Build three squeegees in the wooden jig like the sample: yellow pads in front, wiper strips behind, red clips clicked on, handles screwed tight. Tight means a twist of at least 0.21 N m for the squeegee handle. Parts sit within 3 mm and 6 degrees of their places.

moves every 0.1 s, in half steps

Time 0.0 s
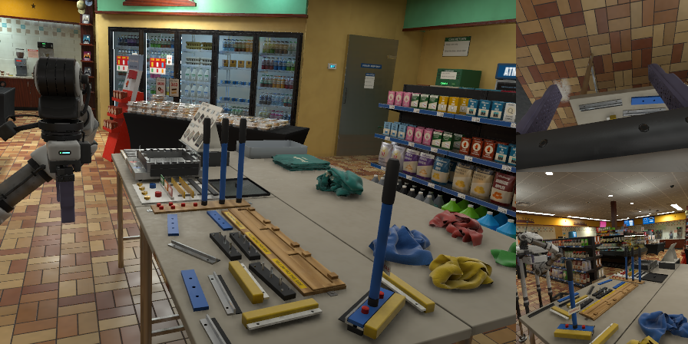C513 R414564427501600500453501588110e387550501

hold
R500496500
R500488500e500488500
R500476500e500476500
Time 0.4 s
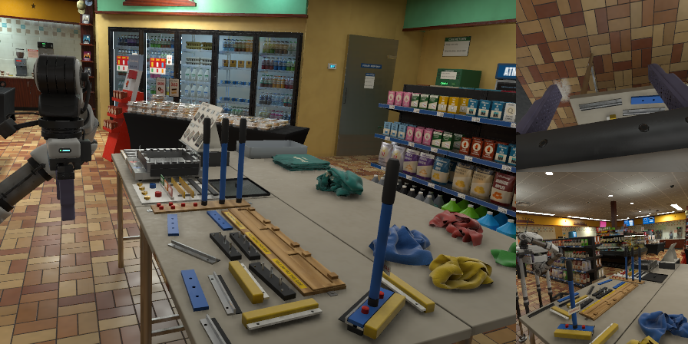C513 R414562427501600500453500588110e387549501

R500464500e500464500
R500456500e500458498
R500446500e499452496
R500450500e498454498
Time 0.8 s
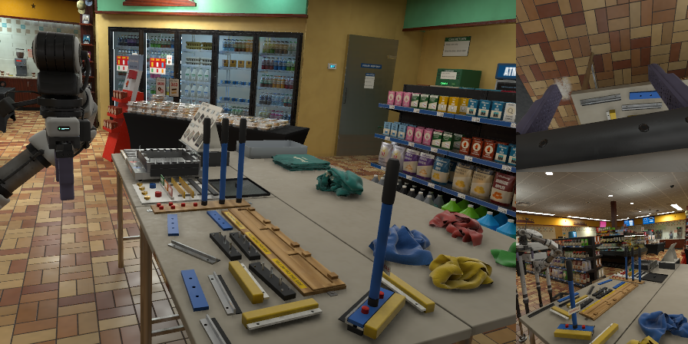C513 R414552427501600500453501588110e387540501

R500454500e500456498
R500458500e500458500
R500460500e500458500
R500462500e500460502
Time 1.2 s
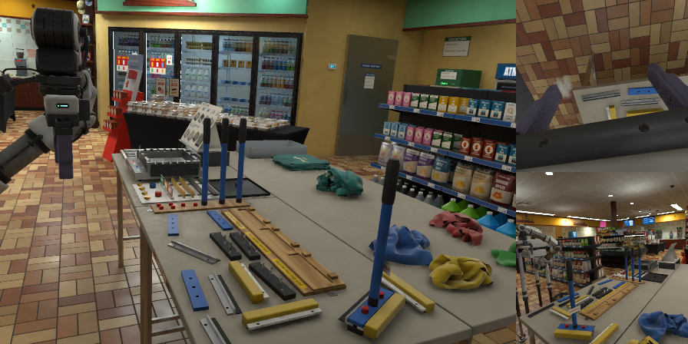C513 R414544427501600500453500588110e387532501

R500460500e500458500
R500458500e500458500
R500456500e500458500
R500460500e502458500
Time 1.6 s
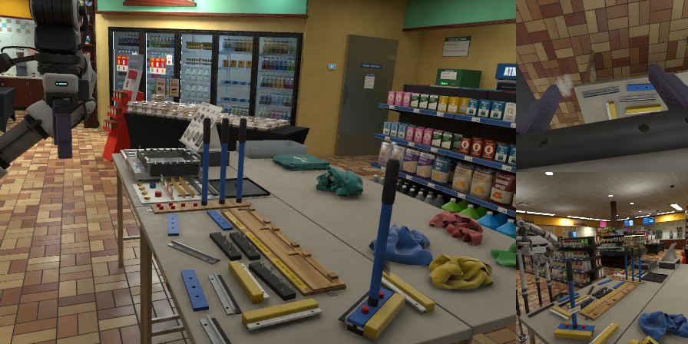C513 R414535427501600500453501588110e387523501

R500456500e500456500
R500456500e500456500
R500456500e500456500
R500458500e500456500
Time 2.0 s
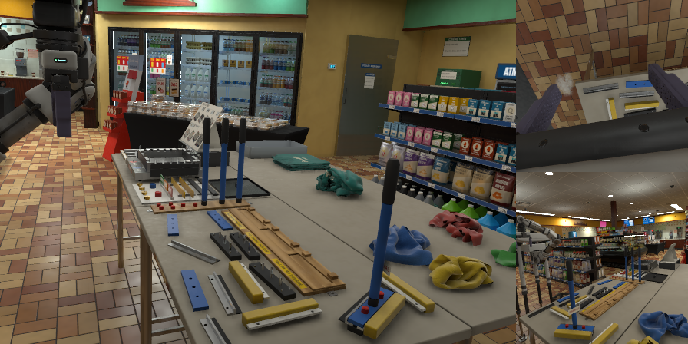C513 R414526427501600500453501588110e387514501

R500458500e500456500
R500458500e500456500
R500462500e502458502
R500470500e501464504
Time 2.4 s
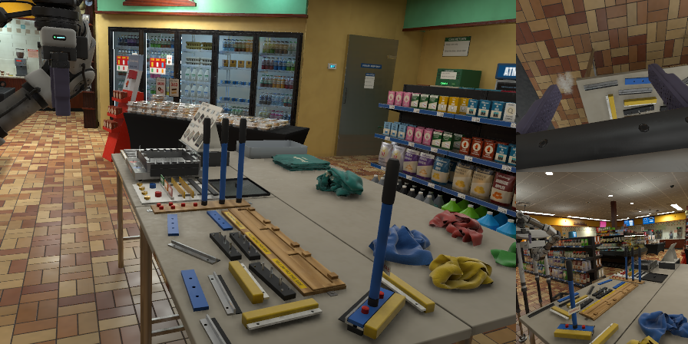C513 R414518427501600500453500588110e387505501

R500482500e501478504
hold
hold
hold
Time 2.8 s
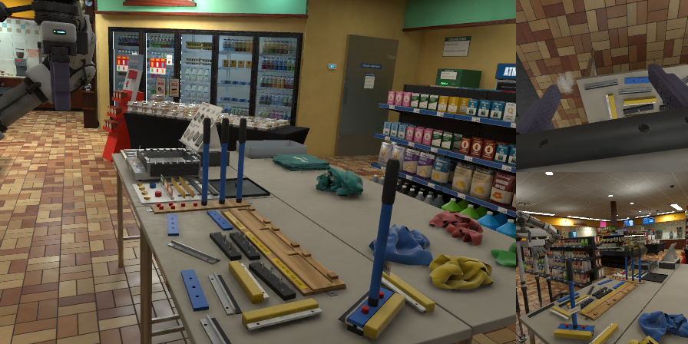C513 R414517427501600500453501588110e387503502

hold
R506498515500500500460
R513500532500500500460e485500520
R523500552500500500460e473498530
R525500564e464496535
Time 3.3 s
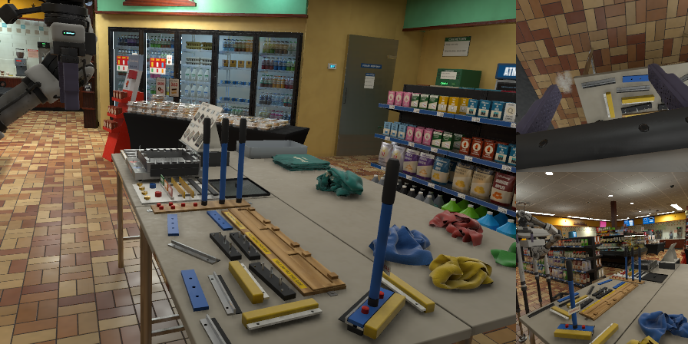C513 R417517433501600500453501588105e384503505

R528500571500500502460e462498535
R530500571500500502460e465498533
R525500560500500500471e470498526
R518500545e477498519
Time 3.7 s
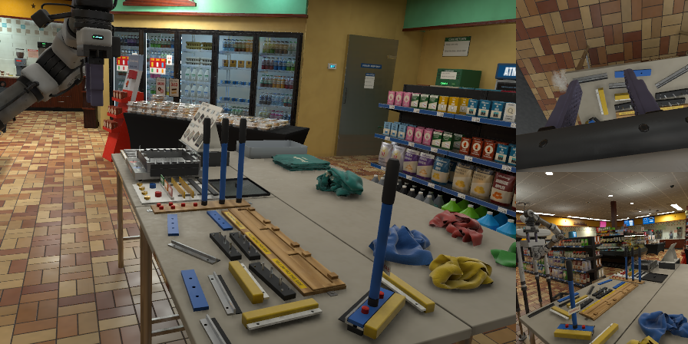C513 R422517447500600499453501588047e377503512

R510500526
hold
hold
hold
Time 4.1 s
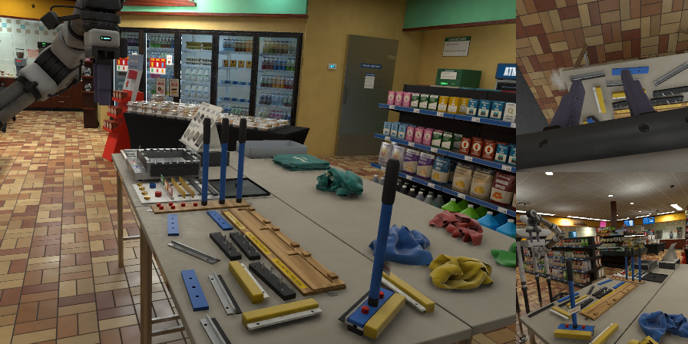C513 R424517450500600500453501588047e376503513

hold
B504499501
B512497502
R502500500 B521494503
B530492504
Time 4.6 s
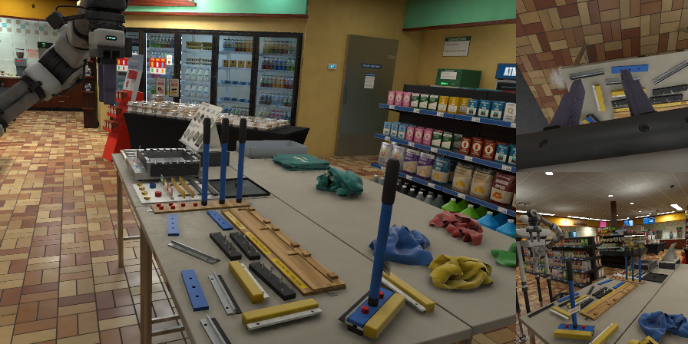C513 R427517452501600500453501588047e379503514

B538490505
B546488507
B552486508
B558485509
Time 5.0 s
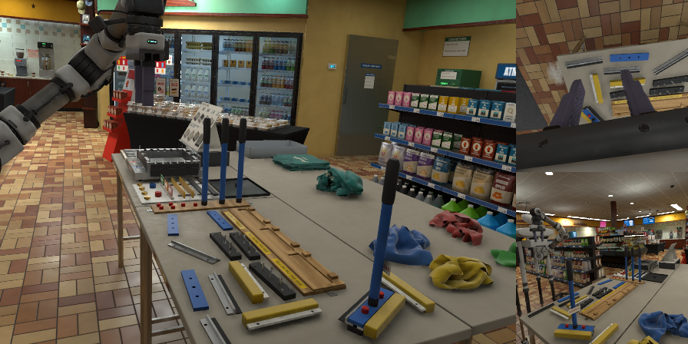C513 R445517459501600500451500587047e396503520

B563484509
B567482509
B570481510
B572481511
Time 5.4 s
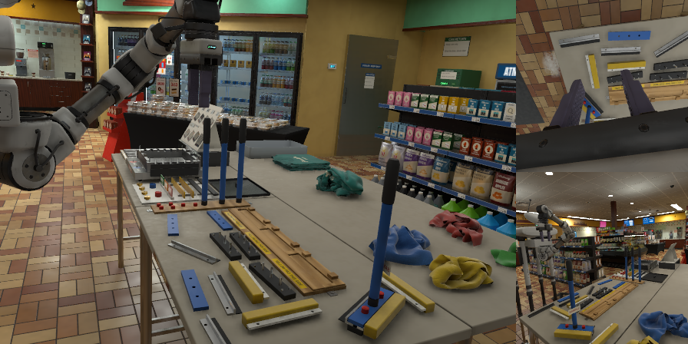C513 R471517470500600500449500586047e420503530

B573481511
B572481510
B571482510
B568483510
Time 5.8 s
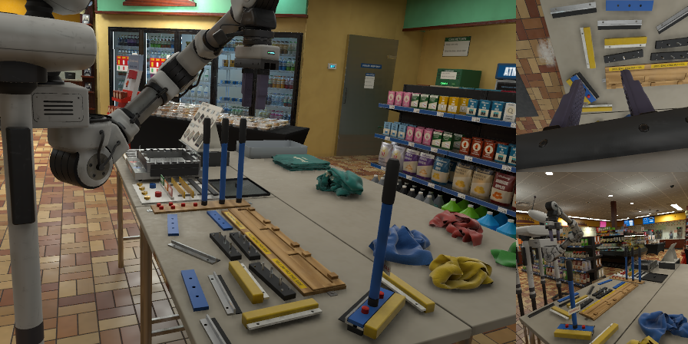C513 R499517483500600500446500584047e447503542

B565483510
B560484509
B554486508
B547488507
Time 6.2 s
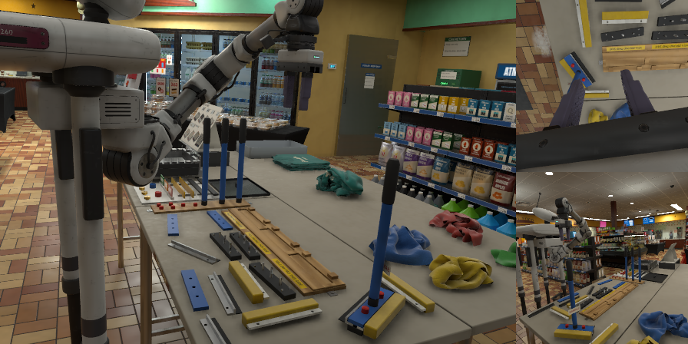C513 R523517495500600500444500583047e469503552

B540489506
B532491505
B524493503
B515496502
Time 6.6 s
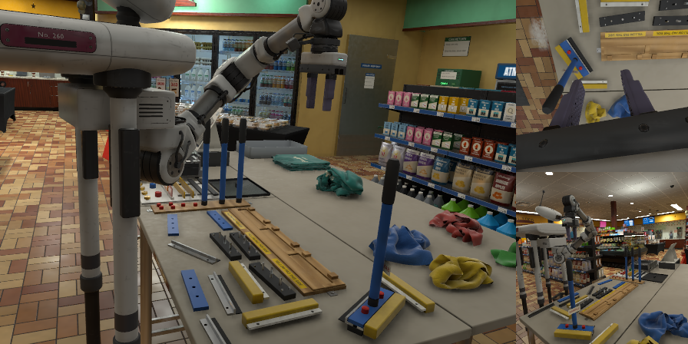C513 R536517502500600500443500582047e481503558

B507498501
hold
hold
hold
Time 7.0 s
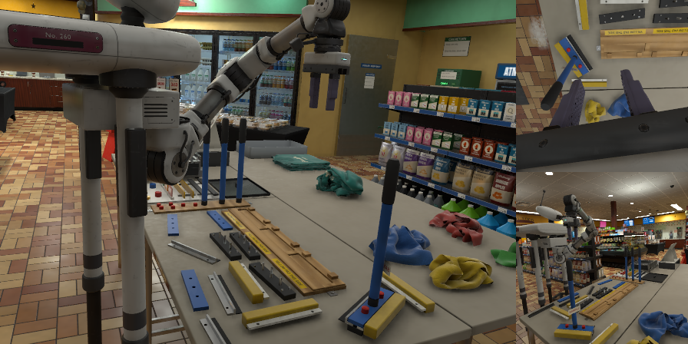C513 R537517502500600500443500582047e482503559

hold
R493514509500494500500
R483530520500488500500
R473546532500482500500
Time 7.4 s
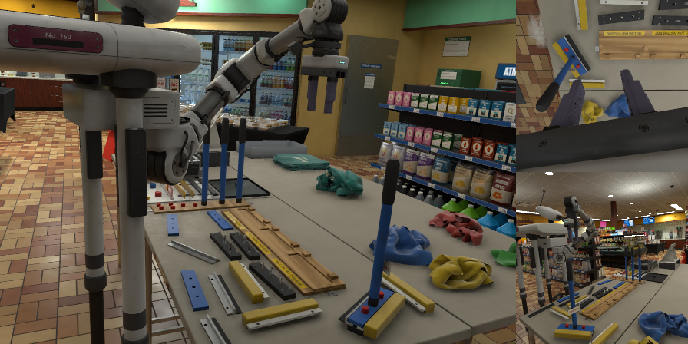C513 R536520504500600500440500580047e480504561

R468558540500478500500
R463570547500474500500
R458578552500470500500
R453582556500468500500
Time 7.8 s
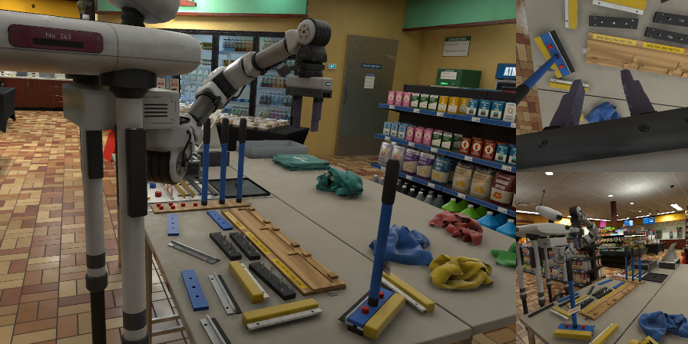C513 R529534513501600500426500568047e469511571

R453584556500468502500e421540545
R453586556500468502500
R453586556500466500500
R453586556500466500500
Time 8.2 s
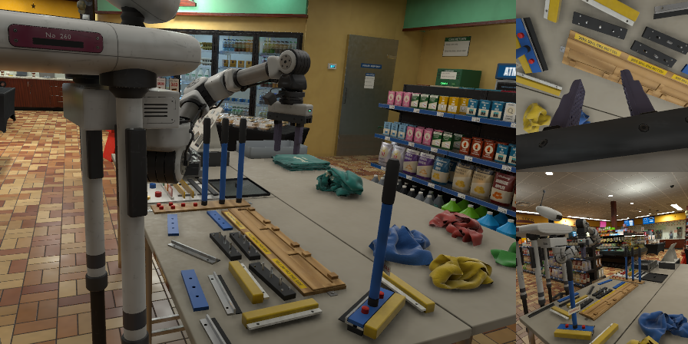C513 R519551525500600500413500549047e453520580

R453584556500468500500
R453584556500468500500
R453584556500468500500
R453586556500468500500
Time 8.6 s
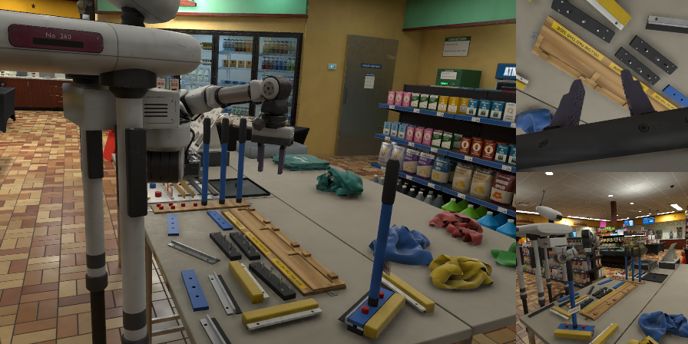C513 R510569536500600500404500527047e436531584

R455586556500468500500e413546499
R455584556500466500500
R453584556500466500500
R453586556500468502500
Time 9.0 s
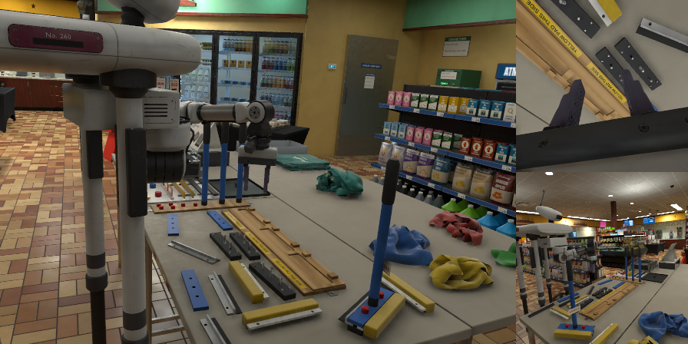C513 R500586548501600500400501504047e418541583

R454586554500468502500
R455584556502468500500
R455584556502468500500
R455586556502468500500
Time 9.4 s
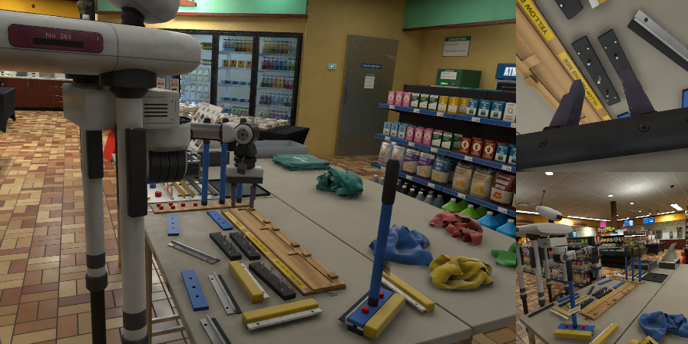C513 R491604559500600500402500481047e403550578

R456586554500468500500
R458582548500472500500
R466574541502476500500
R476560529502482500500
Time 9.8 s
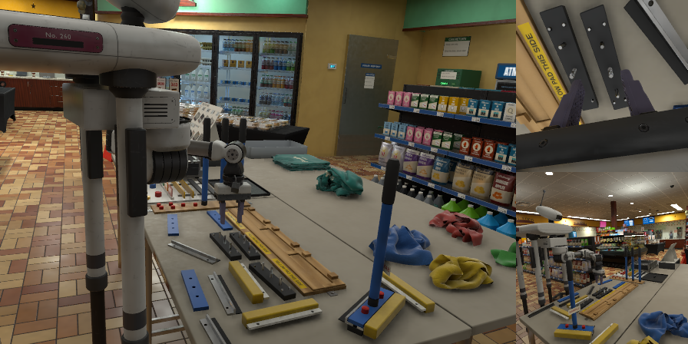C513 R483621569500600500408500462047e393558573

R485546518500488500500
R495526509500494500500
hold
hold
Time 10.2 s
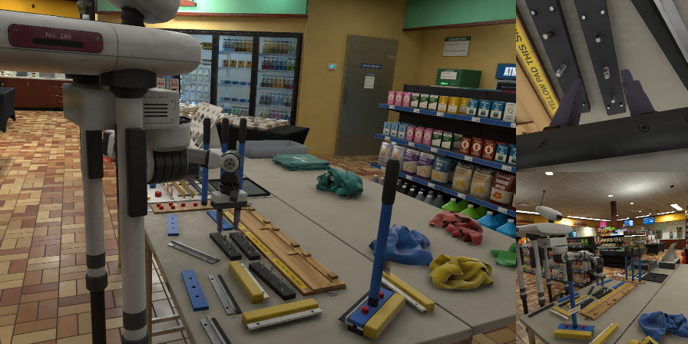C513 R481627572500600500410500456047e391561571

hold
hold
R494516501
R490534501
R490552501e491532491
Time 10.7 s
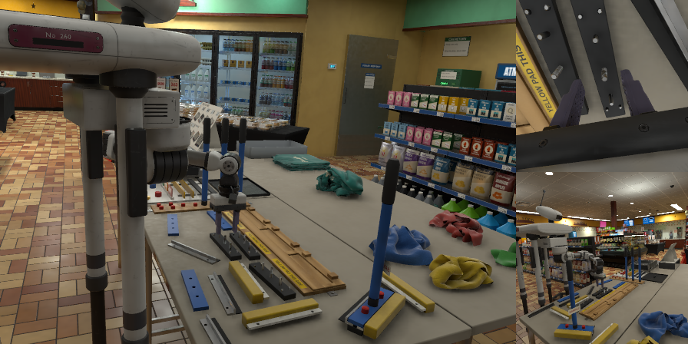C513 R479630572500600500410500457047e390562571

R496556501
R498550500
R500536500
R500518498
